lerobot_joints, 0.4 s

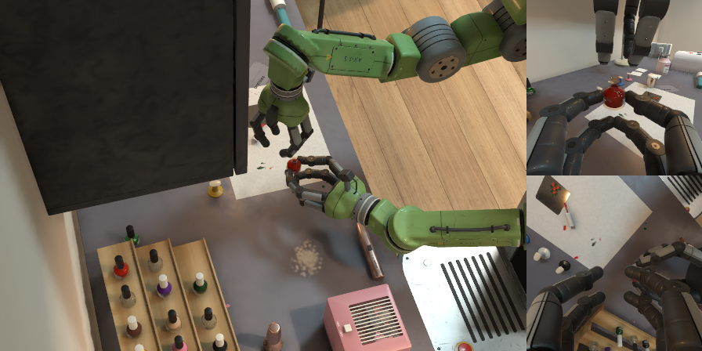R joints -3 6 70 40 122 148 -7, 572 -159 920, 5 4 -100, -66 75 0, 25, tips 18 -20 146, 18 21 147, -18 20 146, -18 -20 146. L joints -20 -33 74 36 102 -37 1, 544 -116 856, 59 -79 -17, -80 -60 0, 22, tips 18 18 146, 18 -20 146, -18 -5 145, -18 5 145. Torso joints 662. Camera 901 776 2319, -17 -52 -84, -96 27 3
{"right_j1.pos": -3.4, "right_j2.pos": 5.5, "right_j3.pos": 70.0, "right_j4.pos": 40.0, "right_j5.pos": 122.3, "right_j6.pos": 147.9, "right_j7.pos": -6.9, "right_grip.pos": 20, "right_thumb_x.pos": 18.4, "right_thumb_y.pos": -20.4, "right_thumb_z.pos": 146.0, "right_index_x.pos": 18.4, "right_index_y.pos": 20.7, "right_index_z.pos": 146.6, "right_middle_x.pos": -18.4, "right_middle_y.pos": 20.0, "right_middle_z.pos": 146.3, "right_ring_x.pos": -18.4, "right_ring_y.pos": -20.0, "right_ring_z.pos": 146.3, "left_j1.pos": -20.4, "left_j2.pos": -33.2, "left_j3.pos": 73.9, "left_j4.pos": 36.4, "left_j5.pos": 101.9, "left_j6.pos": -37.2, "left_j7.pos": 0.7, "left_grip.pos": 18, "left_thumb_x.pos": 18.4, "left_thumb_y.pos": 18.4, "left_thumb_z.pos": 146.1, "left_index_x.pos": 18.4, "left_index_y.pos": -19.7, "left_index_z.pos": 146.0, "left_middle_x.pos": -18.4, "left_middle_y.pos": -5.0, "left_middle_z.pos": 145.2, "left_ring_x.pos": -18.4, "left_ring_y.pos": 4.9, "left_ring_z.pos": 145.3, "t1.pos": 661.6}

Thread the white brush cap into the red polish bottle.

{"right_j1.pos": 8.2, "right_j2.pos": 5.0, "right_j3.pos": 63.7, "right_j4.pos": 44.6, "right_j5.pos": 135.0, "right_j6.pos": 138.7, "right_j7.pos": -16.8, "right_grip.pos": 20, "right_thumb_x.pos": 18.4, "right_thumb_y.pos": -20.3, "right_thumb_z.pos": 146.0, "right_index_x.pos": 18.4, "right_index_y.pos": 20.8, "right_index_z.pos": 146.5, "right_middle_x.pos": -18.4, "right_middle_y.pos": 19.4, "right_middle_z.pos": 146.0, "right_ring_x.pos": -18.4, "right_ring_y.pos": -19.5, "right_ring_z.pos": 146.0, "left_j1.pos": -20.4, "left_j2.pos": -33.2, "left_j3.pos": 73.9, "left_j4.pos": 36.4, "left_j5.pos": 101.9, "left_j6.pos": -37.1, "left_j7.pos": 0.7, "left_grip.pos": 6, "left_thumb_x.pos": 18.4, "left_thumb_y.pos": -1.4, "left_thumb_z.pos": 137.5, "left_index_x.pos": 18.4, "left_index_y.pos": 8.5, "left_index_z.pos": 133.1, "left_middle_x.pos": -18.4, "left_middle_y.pos": 20.9, "left_middle_z.pos": 129.1, "left_ring_x.pos": -18.4, "left_ring_y.pos": -21.1, "left_ring_z.pos": 129.2, "t1.pos": 661.5}
